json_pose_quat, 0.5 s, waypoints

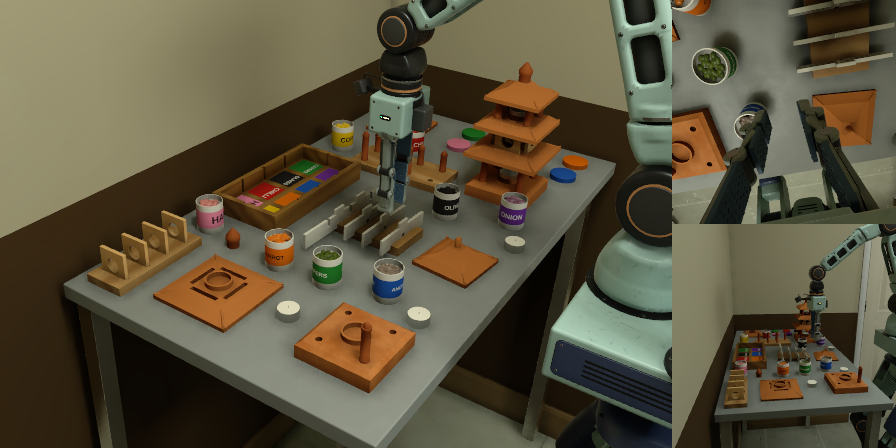R 443 -15 152, -1 1 -100, 6 -100 -1, 33. Base. Camera -94 974 748, 47 -72 -51, -82 -56 4
{"arm": {"position": [0.443, -0.015, 0.152], "rotation": [0.005, -1.000, -0.028, 0.003], "gripper": 0.033}, "base": [0.000, 0.000, 0.000]}

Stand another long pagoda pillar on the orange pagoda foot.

{"arm": {"position": [0.522, -0.193, 0.138], "rotation": [0.001, -1.000, -0.027, 0.001]}}
